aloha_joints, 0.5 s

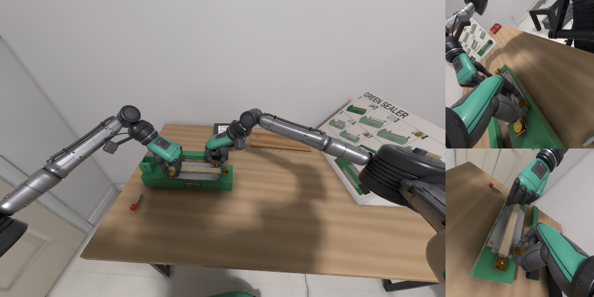R joints 77 42 -74 92 89 -58 -23, 539 -69 79, -2 0 -100, 39 92 -1, 6, tips 15 33 124, 15 63 125, 6 45 63, -10 42 56, -22 42 51. L joints 68 31 -55 77 96 -91 -73, 510 91 79, -1 1 -100, 38 92 1, 7, tips 15 -31 124, 16 -60 125, 7 -45 63, -10 -43 56, -22 -42 51. Torso joints 231. Base. Head -10 33. Camera 149 -16 490, 74 -15 -66, -17 -98 2
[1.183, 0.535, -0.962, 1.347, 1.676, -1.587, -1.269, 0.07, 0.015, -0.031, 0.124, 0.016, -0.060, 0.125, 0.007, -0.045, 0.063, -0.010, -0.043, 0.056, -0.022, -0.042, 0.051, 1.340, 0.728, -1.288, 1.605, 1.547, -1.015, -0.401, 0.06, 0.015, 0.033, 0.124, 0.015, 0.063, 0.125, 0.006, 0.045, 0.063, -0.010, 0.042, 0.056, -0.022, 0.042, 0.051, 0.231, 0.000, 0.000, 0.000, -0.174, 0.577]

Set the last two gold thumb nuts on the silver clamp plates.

[1.183, 0.534, -0.962, 1.348, 1.675, -1.587, -1.266, 0.13, 0.015, -0.027, 0.125, 0.016, -0.064, 0.126, 0.007, -0.045, 0.063, -0.010, -0.043, 0.056, -0.021, -0.041, 0.051, 1.339, 0.727, -1.287, 1.601, 1.551, -1.017, -0.404, 0.09, 0.015, 0.031, 0.124, 0.015, 0.064, 0.125, 0.006, 0.045, 0.063, -0.010, 0.042, 0.056, -0.022, 0.042, 0.051, 0.231, 0.000, 0.000, 0.000, -0.173, 0.577]
